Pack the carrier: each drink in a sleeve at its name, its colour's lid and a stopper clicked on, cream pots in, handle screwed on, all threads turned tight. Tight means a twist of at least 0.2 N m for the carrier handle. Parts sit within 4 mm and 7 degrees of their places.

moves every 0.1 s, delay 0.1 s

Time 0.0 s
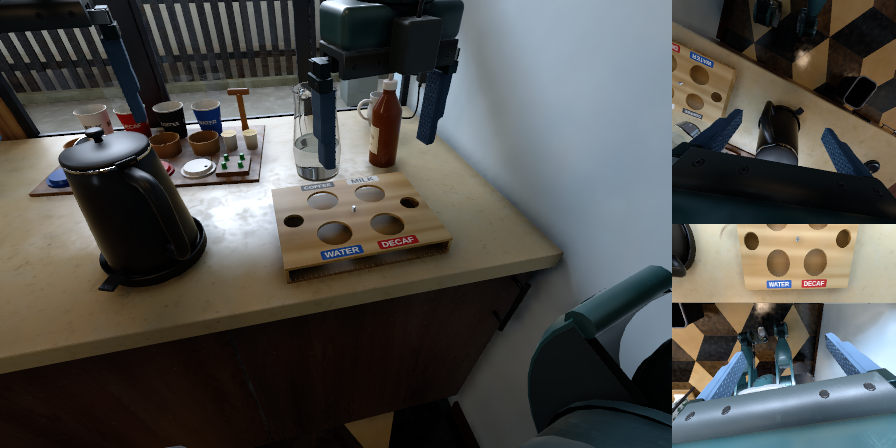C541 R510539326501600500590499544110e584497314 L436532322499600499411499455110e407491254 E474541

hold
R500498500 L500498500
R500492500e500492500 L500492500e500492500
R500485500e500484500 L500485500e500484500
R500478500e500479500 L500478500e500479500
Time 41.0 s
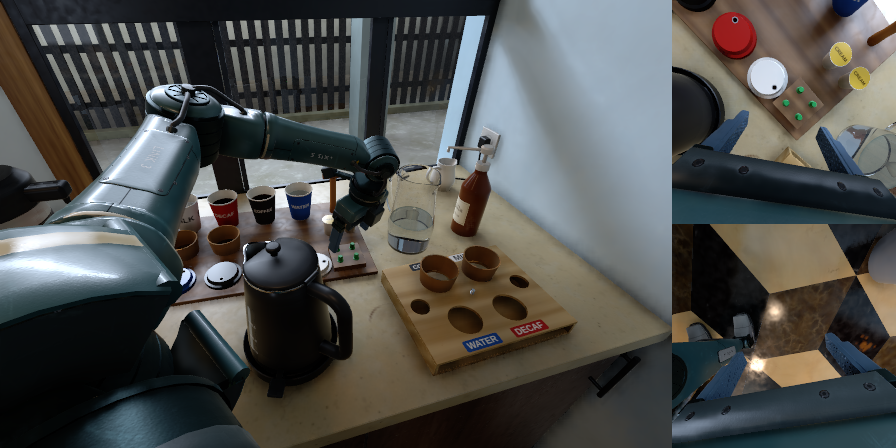C537 R574736179500600500572500431110e578606166 L500611388479596520569500573094e445534347 E544537

L444501517501501501500
L444501517501502501500
L444501516501502501500
L444501517501502501500
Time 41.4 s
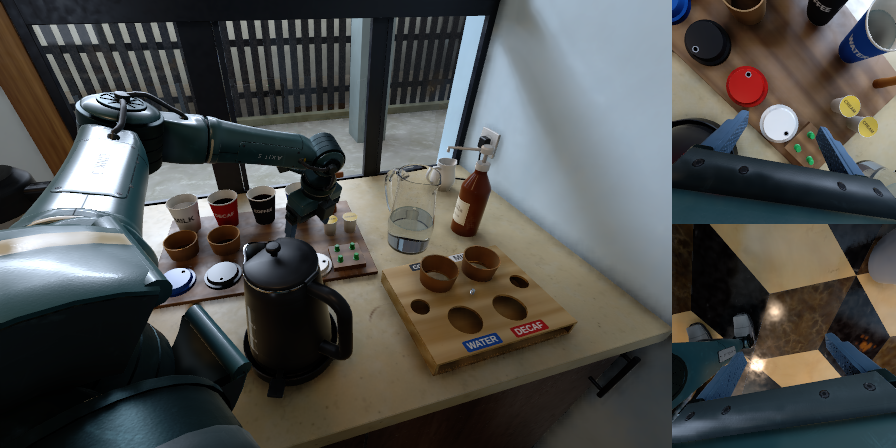C537 R574736179500600500572500431110e578606166 L476612395478595522570500571094e428536341 E544537

L444502517501502501500
L445502517501502501500
L445502516501501502500
L444502516501501502500
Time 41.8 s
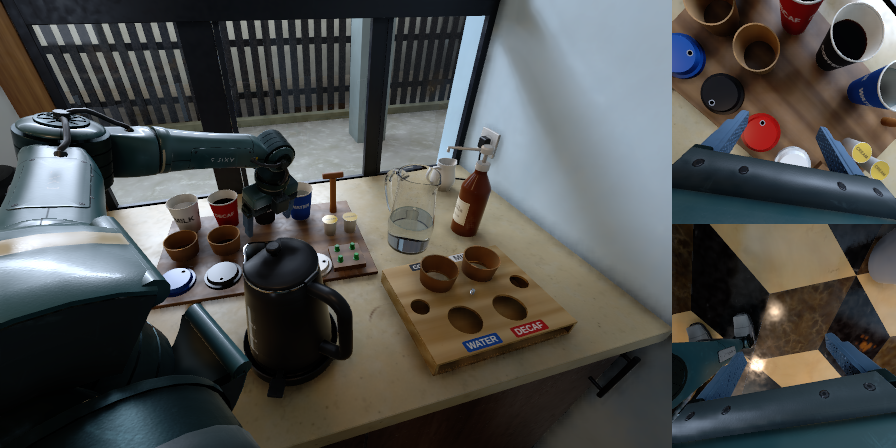C537 R574736179500600500572500431110e578606166 L449613403477595524573500569094e416540334 E544537

L445504516501502501500
L451508515
L459511512501501501500
L473513508
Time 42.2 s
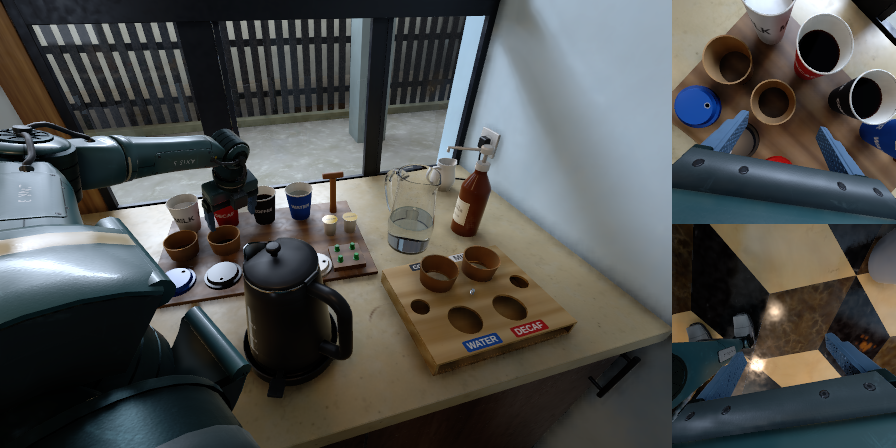C537 R574736179500600500572500431110e578606166 L429616409477594525574500567094e411542330 E544537

L486513504
L495508502
hold
hold
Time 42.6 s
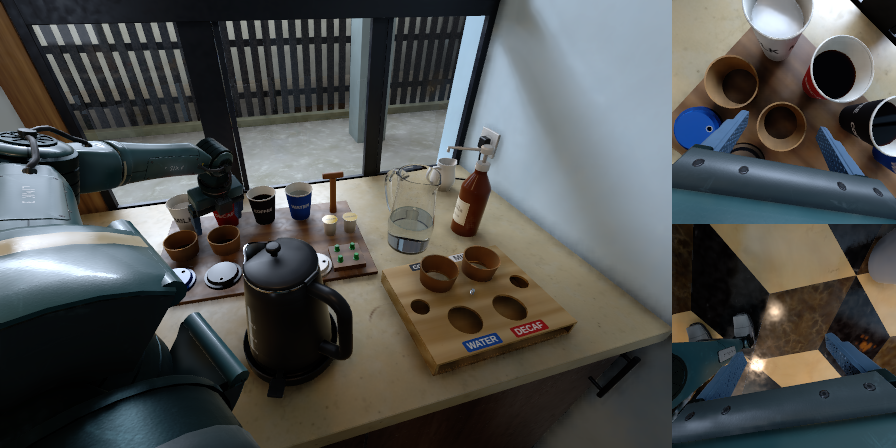C537 R574736179500600500572500431110e578606166 L425619410477594525574501567094e412542330 E544537

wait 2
L501507500
L502515500501499499497
L501522500
L500524500500500500497
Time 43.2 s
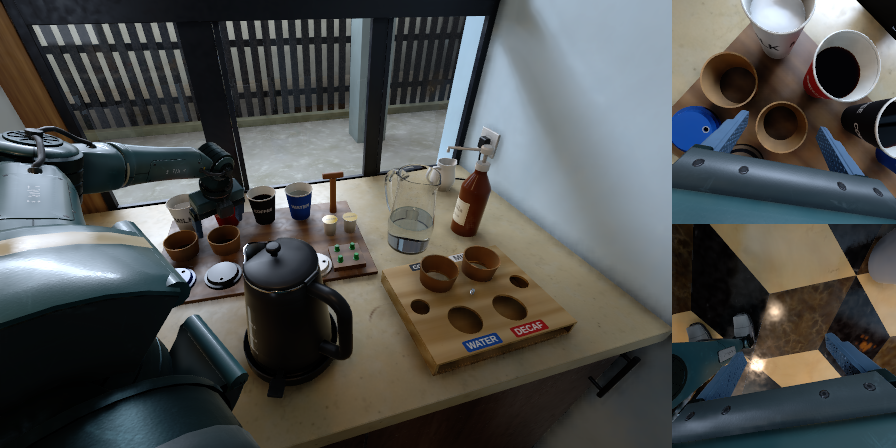C537 R574736179500600500572500431110e578606166 L425623410477594526574500568091e413542332 E544537

L500520500
L500514500500500500497
L500507500
L500502500500500500497
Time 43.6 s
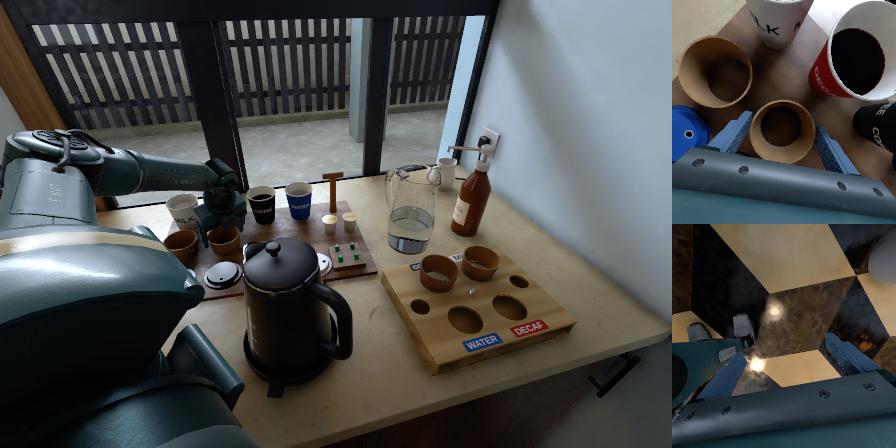C537 R574736179500600500572500431110e578606166 L425631410477594525574500568086e416543334 E544537

hold
L501500500500500500497
hold
L500500500
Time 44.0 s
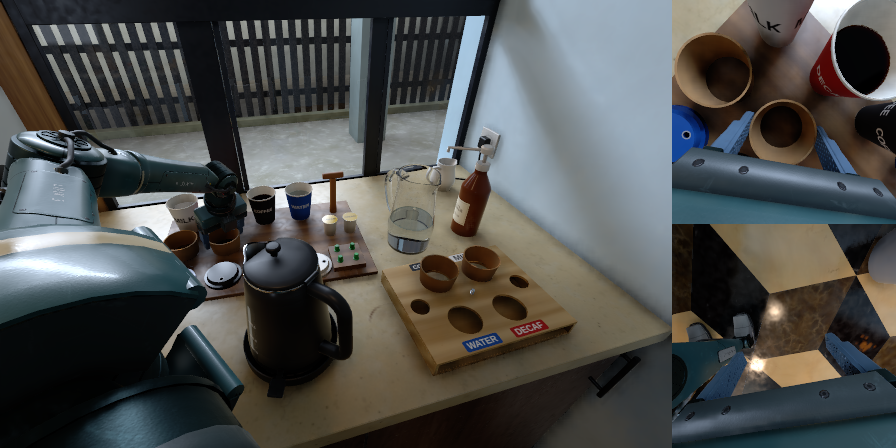C537 R574736179500600500572500431110e578606166 L425631410477594525574500568081e416543334 E544537

L500498500500500500497
L500492500
L501484500
L504471498500502500500
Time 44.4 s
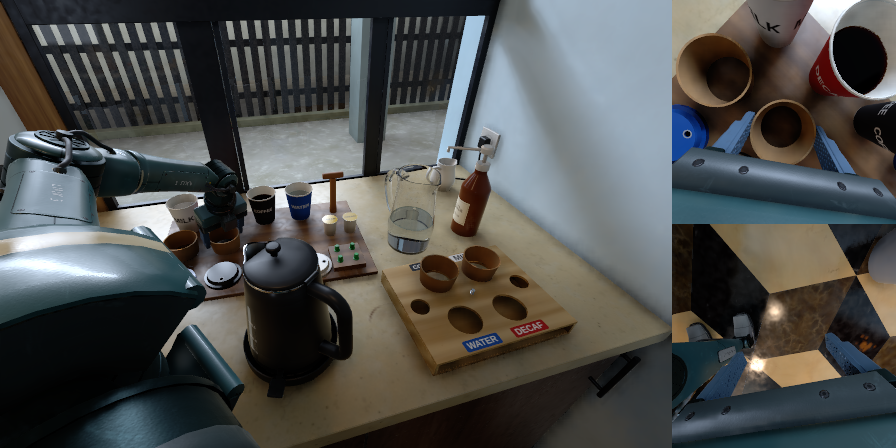C537 R574736179500600500572500431110e578606166 L425629410477594525574500568078e415543333 E544537

L510461496500503500500
L521456493500506500497
L531457489500508500496
L541463486500511500509
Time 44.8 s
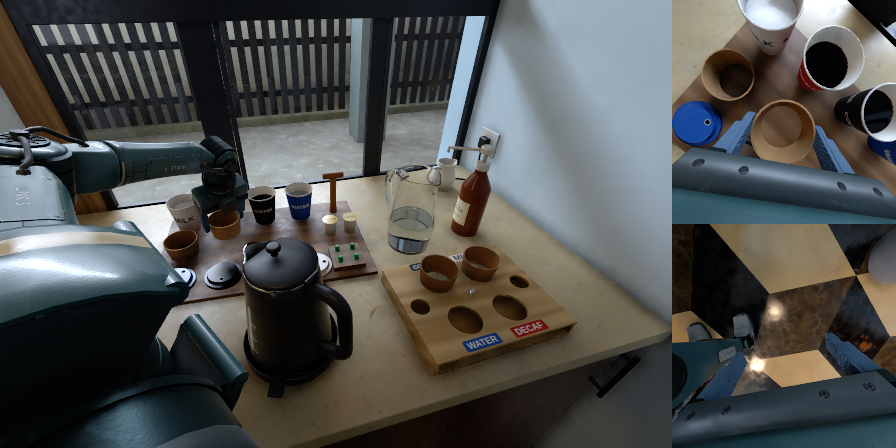C537 R574736179500600500572500431110e578606166 L434610407479594528579499561076e409542328 E544537

L547470484499513500497
L552478483499513500496
L554484483500513500509
L555489482500514500497
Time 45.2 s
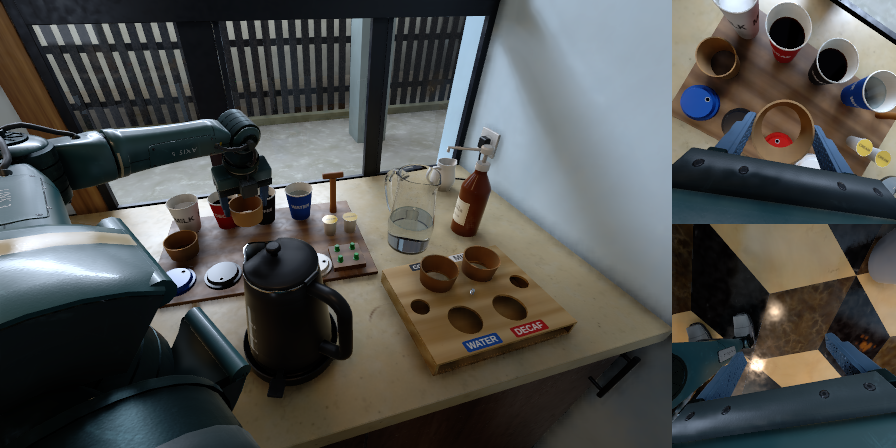C537 R574736179500600500572500431110e578606166 L455600401484594531589500546075e411541330 E544537

L556492481499514500509
L556494481500513500500
L556497481500513500500e524491515
L556499481500514500500e528490517
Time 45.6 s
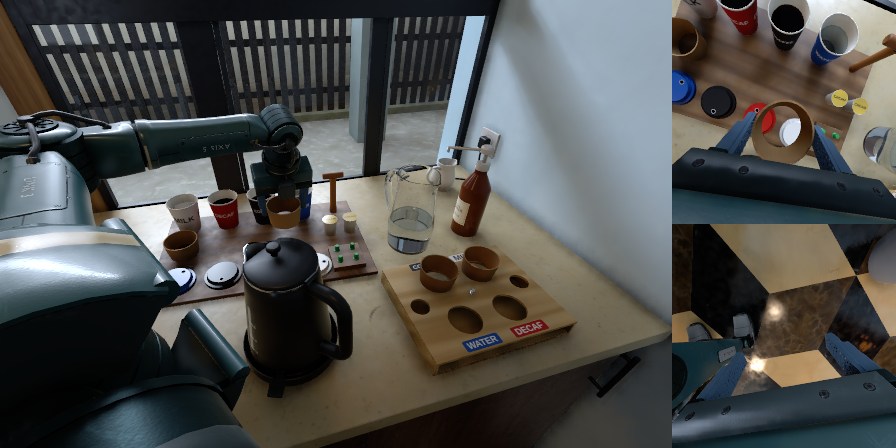C537 R574736179500600500572500431110e578606166 L476597393490594533596500529075e419538336 E544537

L556500481500514500500e531491517
L557502481499513499500
L557502481499513499500
L556503481500514500500
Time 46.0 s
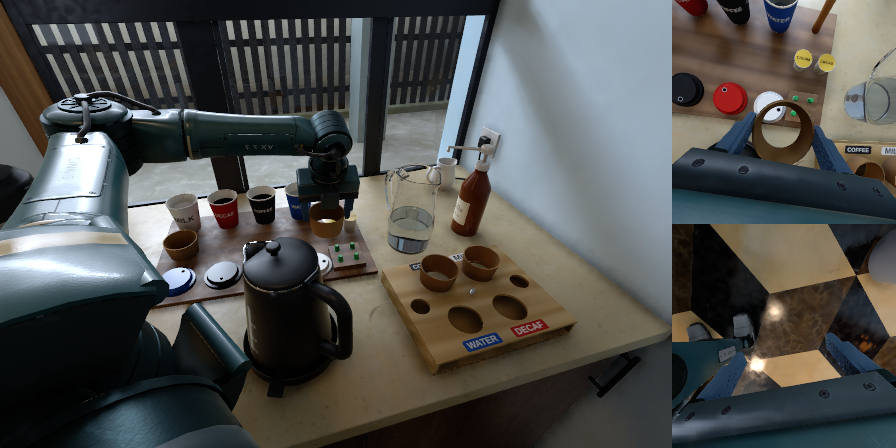C537 R574736179500600500572500431110e578606166 L500597385497594534600500510075e433535343 E544537

L556504481500514500500
L556505481500513500500e541494510
L556504480500513499500
L556504480500514499500
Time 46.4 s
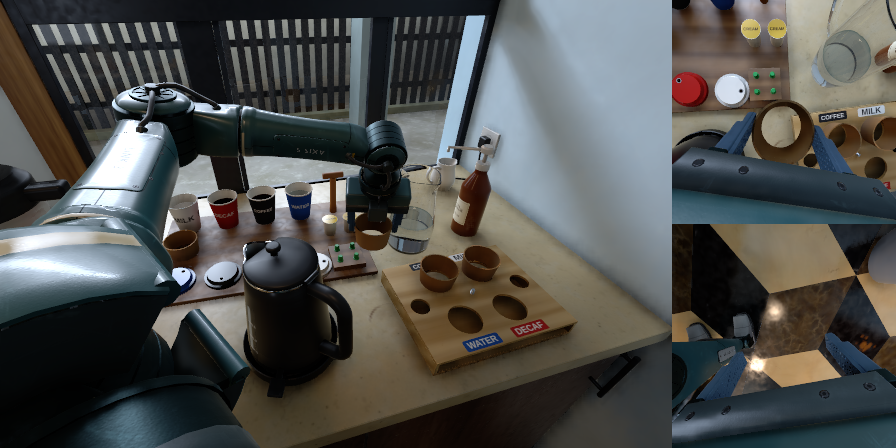C537 R574736179500600500572500431110e578606166 L524599377503594534599500490075e451533348 E544537

L555505481500514500500
L556504481500513500500
L556504480500513500500
L556503480501514499500e546502494
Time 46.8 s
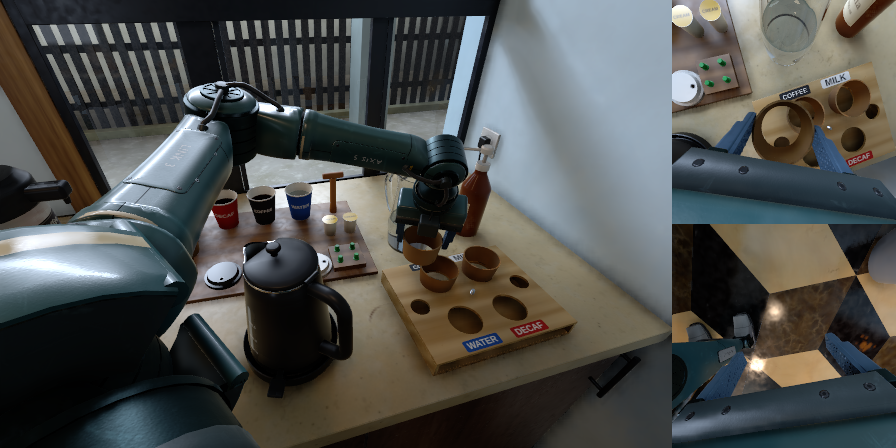C537 R574736179500600500572500431110e578606166 L548601369509594532596501470075e471534348 E544537

L556504480501514499500e546503491
L556505481500513500500e547505487
L554507481500511500500e546508484
L549510482500508499500e544509482
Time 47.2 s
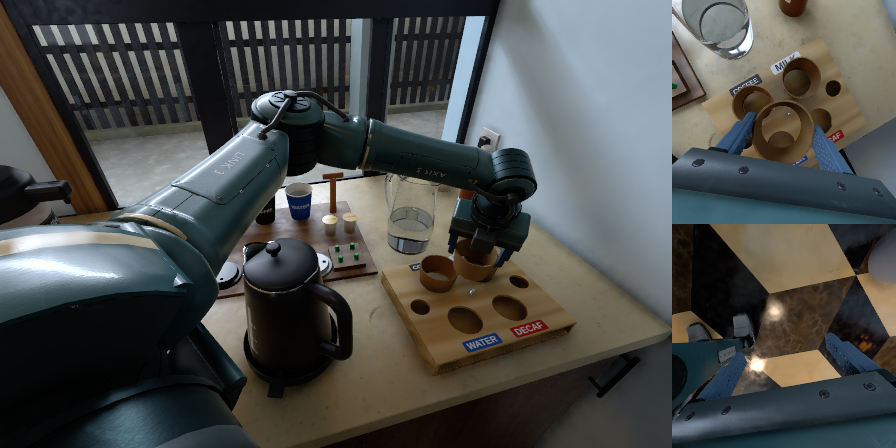C537 R574736179500600500572500431110e578606166 L574604360516594530587501451075e492536343 E544537

L541513486500505499500
L526515491500503500500
L513513496
L505508499
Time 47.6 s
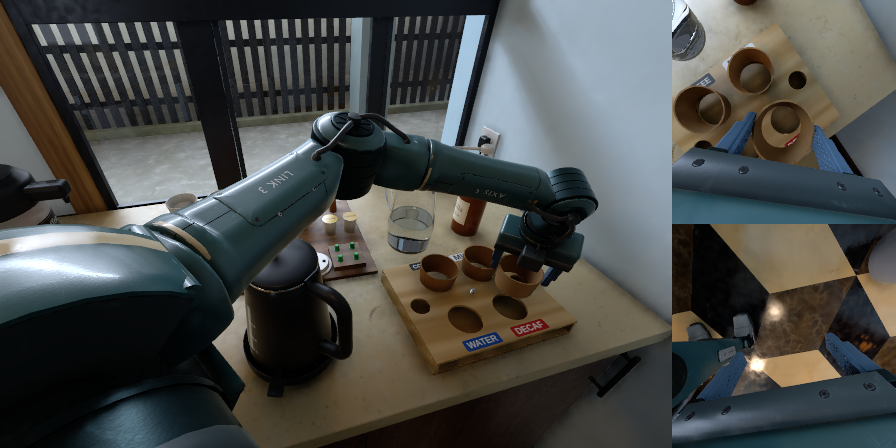C537 R574735179500600500572500431110e578606166 L586609355518594529584501446075e503540337 E544537

hold
hold
hold
hold
L502506501500501499500
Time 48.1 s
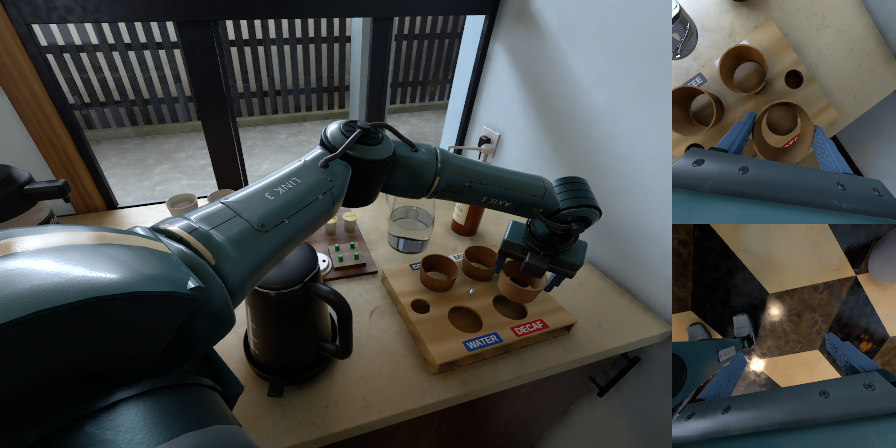C537 R574735179500600500572500431110e578606166 L587610355518594529584500446075e504541337 E544537

L505513503
L504522502
L502525501
L500523500
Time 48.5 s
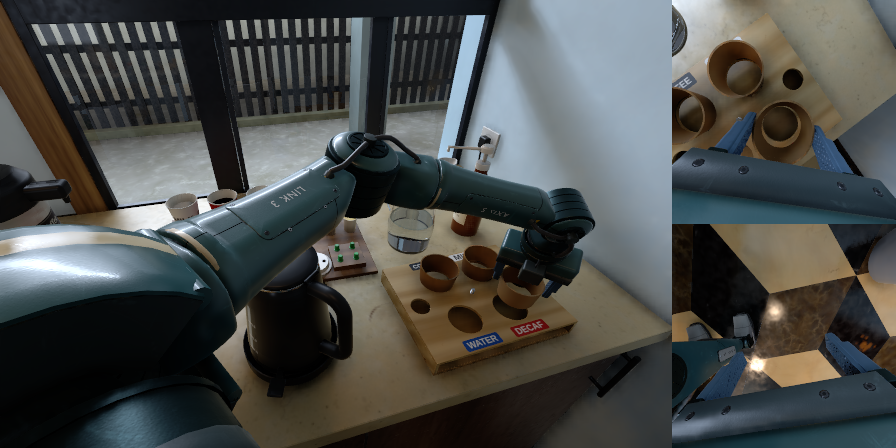C537 R574735179500600500572500431110e578606166 L588618356519594528584500446075e506546335 E544537

L500517501
L500511500
L500506500501500500516
L500503500
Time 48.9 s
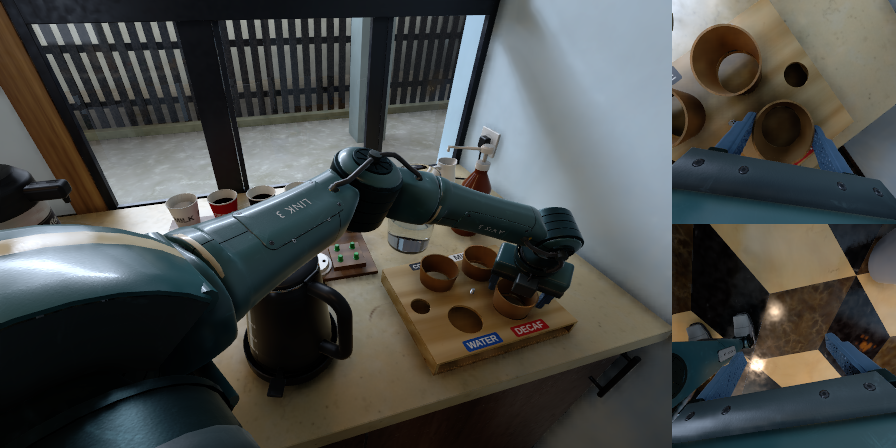C537 R574735179500600500572500431110e578606166 L589623356519594529584500446077e506549334 E544537

L500503500
hold
hold
hold
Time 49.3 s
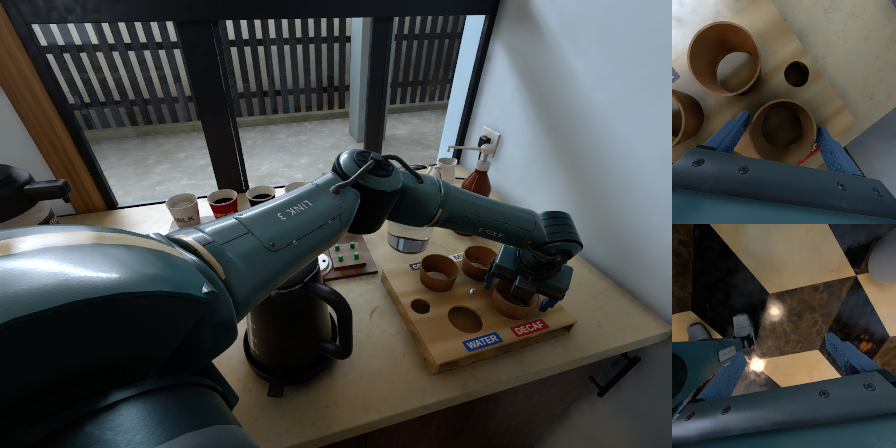C537 R574735179500600500572500431110e578606166 L589624356519594529584500445091e507549334 E544537

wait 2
L500492500
L499484500
L497477501499499500500
L491476503499498500503
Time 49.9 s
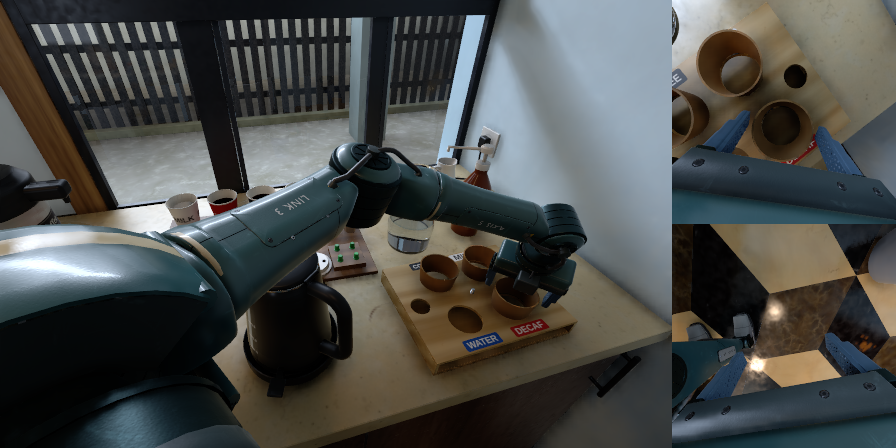C537 R574735179500600500572500431110e578606166 L588618356519594529584500446091e505546335 E544537

L478479509500496500500
L464483514500494500500
L453488518499493501500
L448491520499492501500
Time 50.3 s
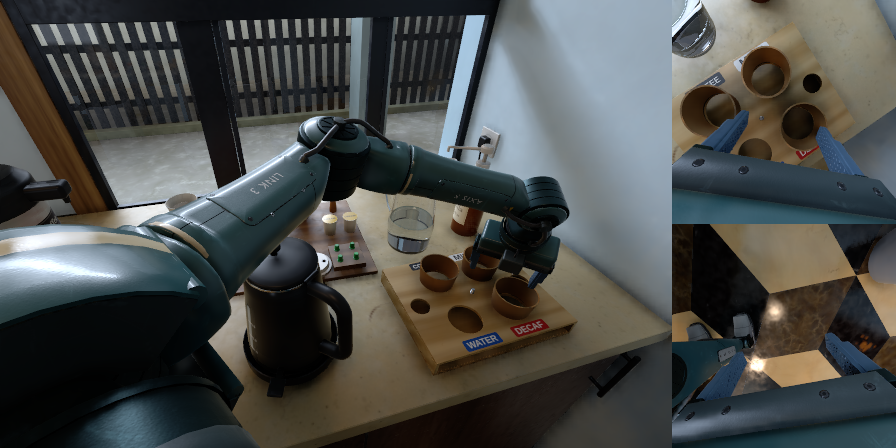C537 R574735179500600500572500431110e578606166 L572610362516594530589500454094e492540343 E544537

L446494521499491501500
L445496520499491500500
L445497520499491500500e452492509
L445497520499491501500
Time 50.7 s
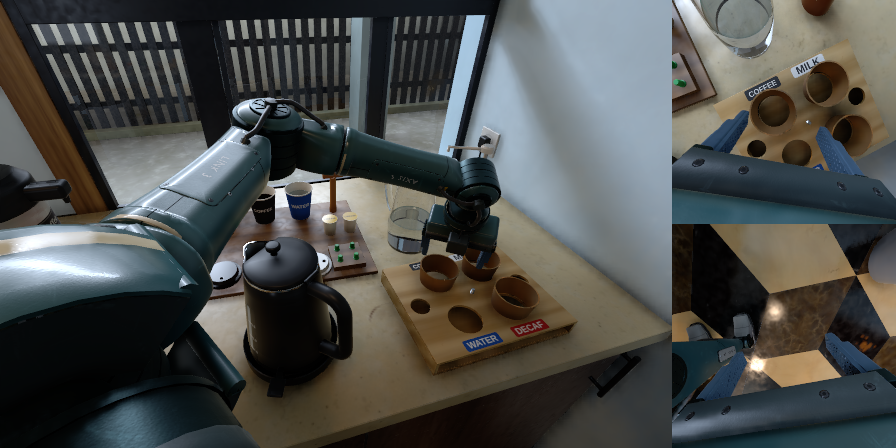C537 R574736179500600500572500431110e578606166 L548609371512594531594499466094e471537348 E544537

L445498519499491501500
L445499519499491501500
L444499519499491501500
L444499518499491501500
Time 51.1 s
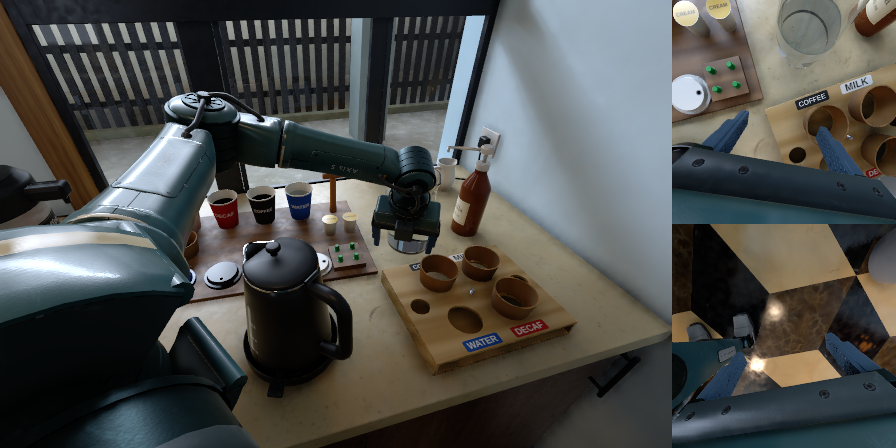C537 R574736179500600500572500431110e578606166 L524608379507595531598500479094e452537348 E544537

L444499517499491500500
L444500516499491500500
L444500516499491500500e459501486
L444500516499491501500e463501485
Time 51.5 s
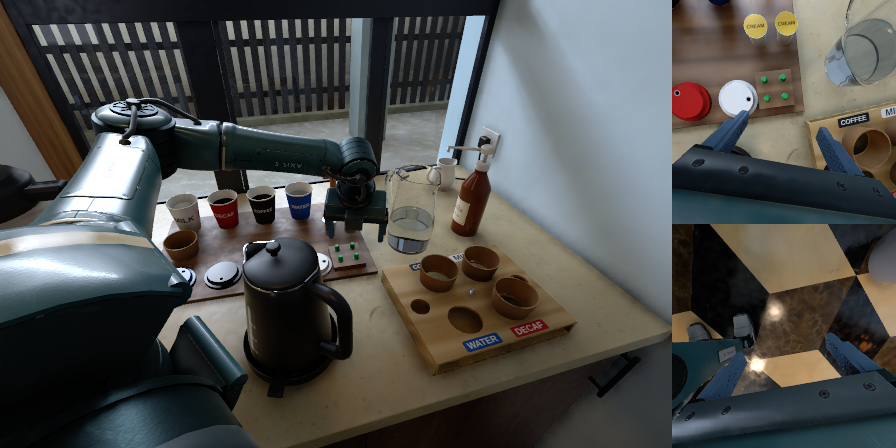C537 R574736179500600500572500431110e578606166 L504608385504595530600499490094e433538343 E544537

L444501514499491501500e464503483
L443502514499491500500
L443502514499491500500
L443502513499491500500
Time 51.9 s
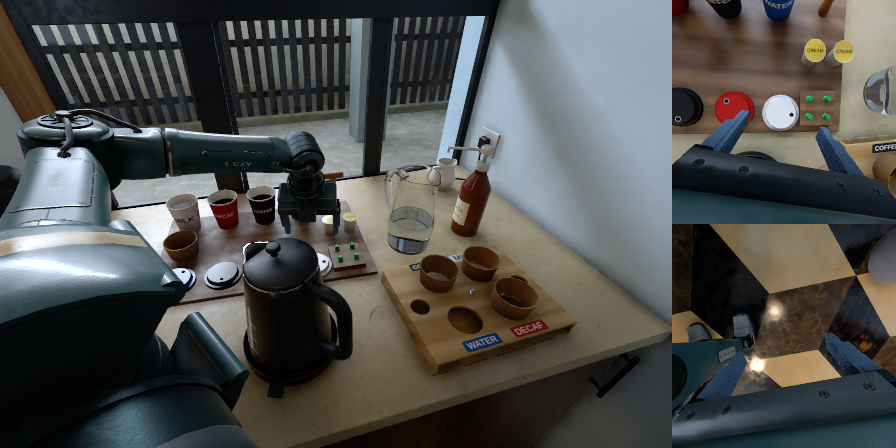C537 R574736179500600500572500431110e578606166 L479608391500596529600499503094e418540335 E544537

L443502512499491501500
L443503511499491500500
L443503511499491500500
L443503511500491500500
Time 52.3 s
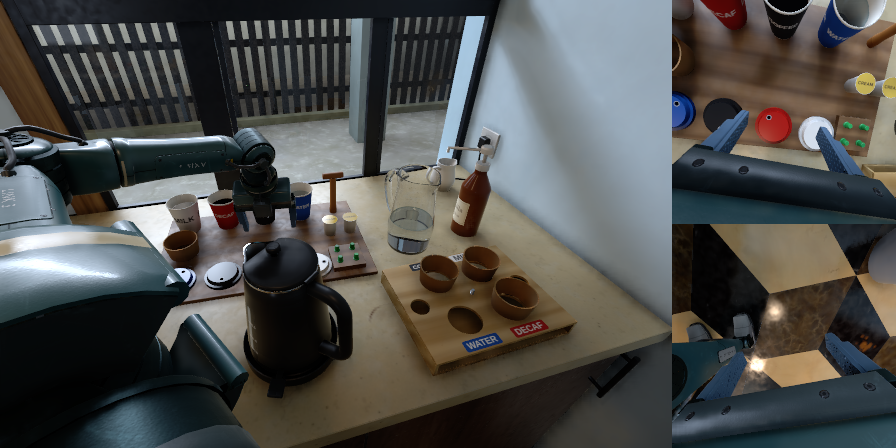C537 R574736179500600500572500431110e578606166 L455609396496596527599499517094e407542326 E544537

L443504510500491501500
L442505509499491500500e487505485
L443505509499491500500e490505487
L443505509500491500500e492505490
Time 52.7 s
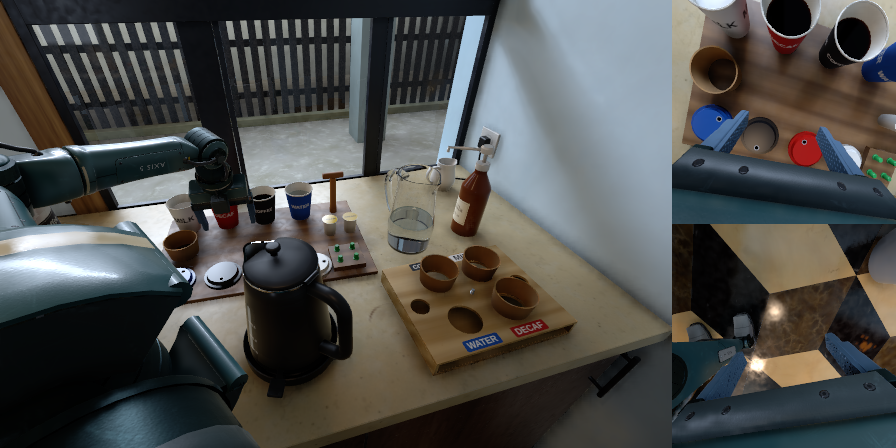C537 R574736179500600500572500431110e578606166 L428611400492596525595500531094e401544320 E544537

L443507509500491500500e494502492
L444509508499491500500e498503497
L450512507499492500500
L458514506500493500500
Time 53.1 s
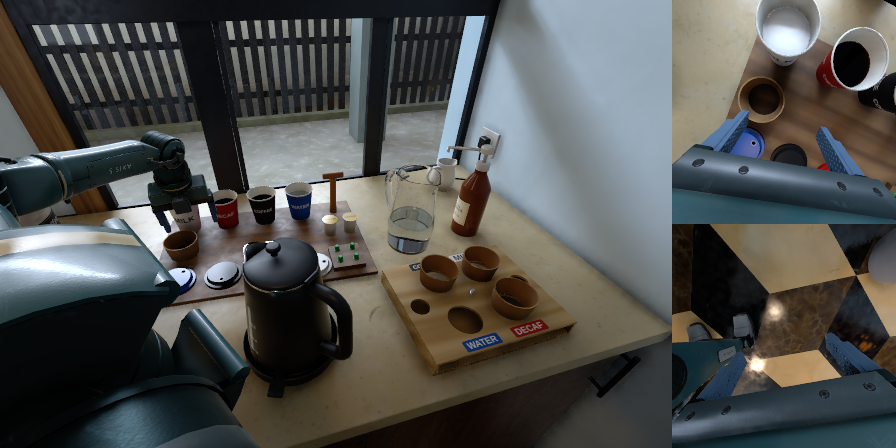C537 R574736179500600500572500431110e578606166 L407615403490597523591500542094e400545318 E544537

L473514504
L486513502500498501500
L495508501
hold
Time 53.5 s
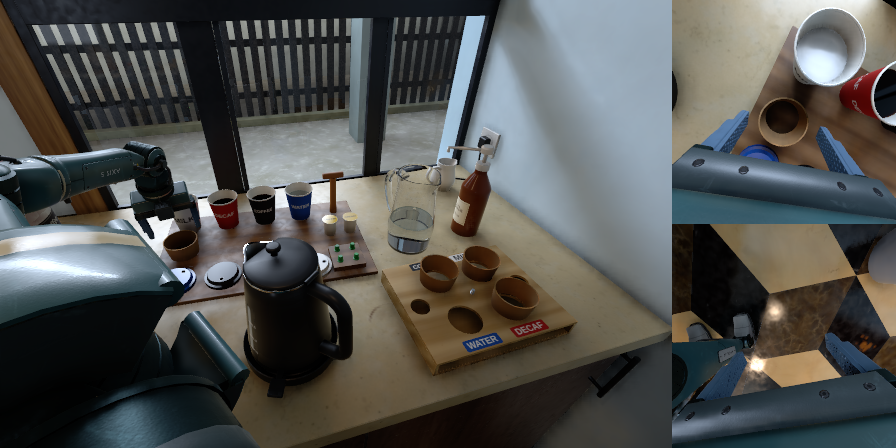C537 R574736179500600500572500431110e578606166 L399620404488597522589500545094e401544320 E544537

L500501500
hold
hold
hold
L501506501
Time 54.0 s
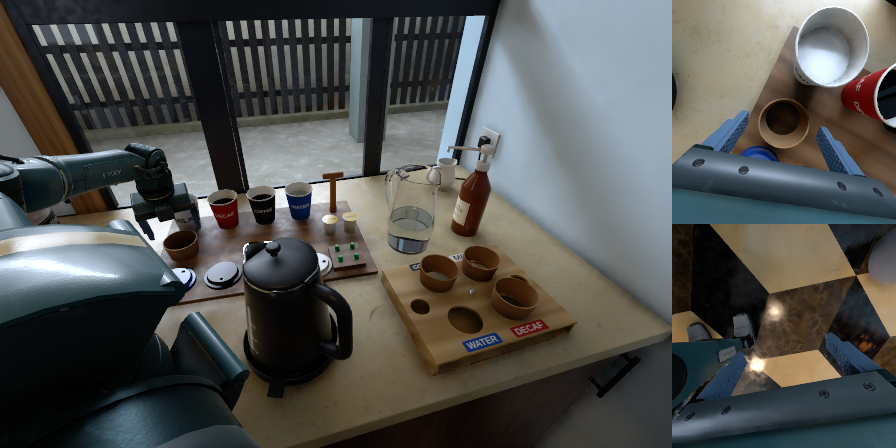C537 R574736179500600500572500431110e578606166 L399620404488597523589500545094e402544320 E544537

L502513502501500500497
L502519502
L501522501500500500497
L500519500
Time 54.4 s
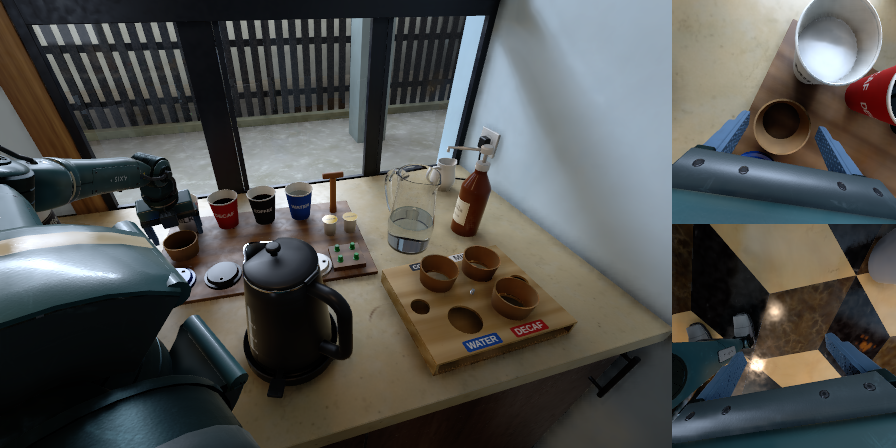C537 R574736179500600500572500431110e578606166 L400629405488597523589500545088e404544323 E544537

L500513500500500500497
L499506500
L500502500501500500497
hold
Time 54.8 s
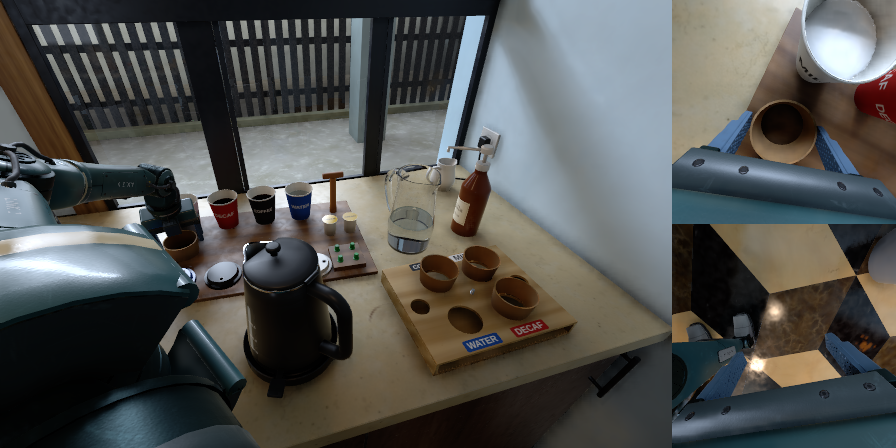C537 R574736179500600500572500431110e578606166 L400631405488596524589500545082e406544325 E544537

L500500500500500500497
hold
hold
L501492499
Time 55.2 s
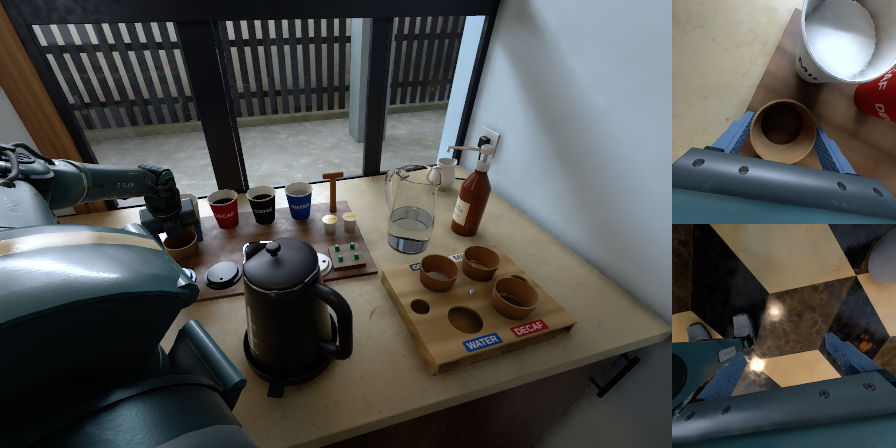C537 R574736179500600500572500431110e578606166 L400631404488597523589500545080e406544325 E544537

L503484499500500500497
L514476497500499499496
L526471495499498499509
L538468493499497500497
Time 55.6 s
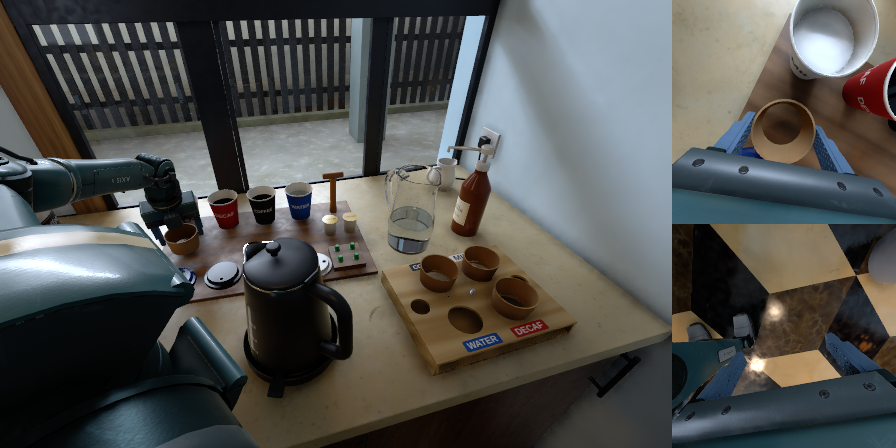C537 R574736179500600500572500431110e578606166 L406622403489597523589499547077e402544320 E544537

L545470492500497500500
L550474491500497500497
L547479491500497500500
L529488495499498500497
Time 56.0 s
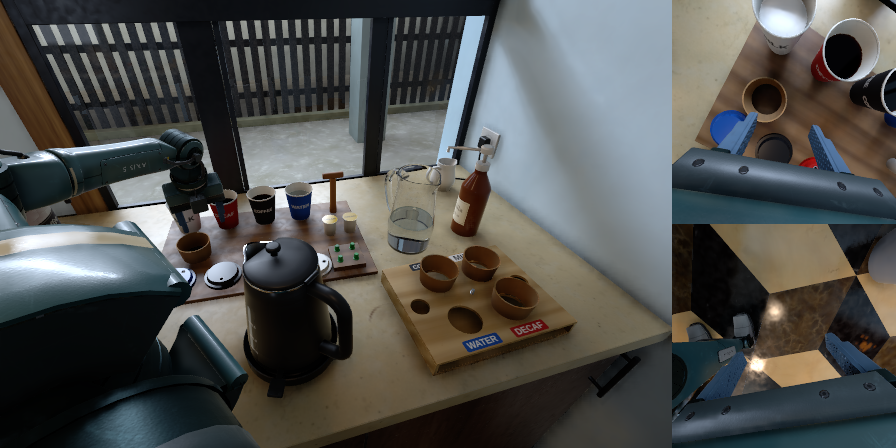C537 R574736179500600500572500431110e578606166 L427610400487596523586500551069e402543320 E544537

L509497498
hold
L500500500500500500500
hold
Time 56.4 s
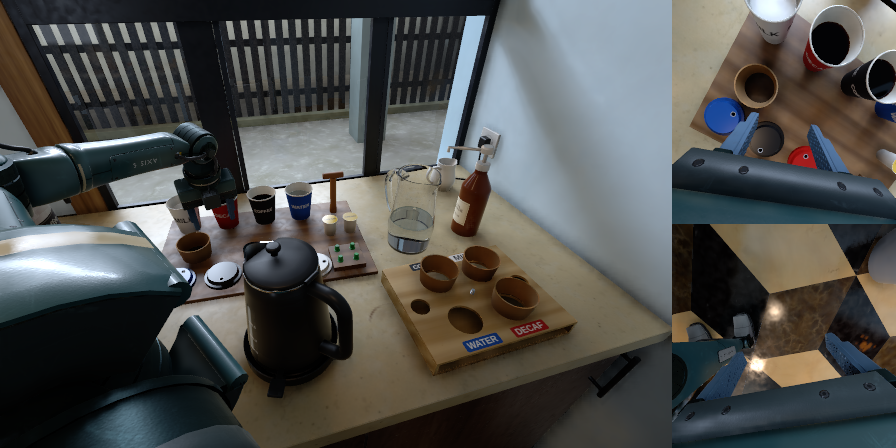C537 R574736179500600500572500431110e578606166 L428609399487597522586500551069e402543321 E544537

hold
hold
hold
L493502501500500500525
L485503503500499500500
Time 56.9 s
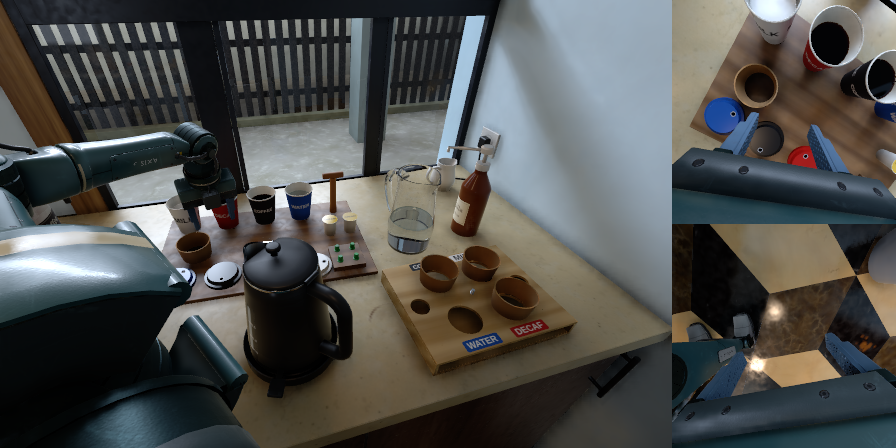C537 R574736179500600500572500431110e578606166 L426610400487597522586500551076e402543321 E544537

L473506504500498500500
L465509506500497500500
L463514506500497500500
L468518505500497500500
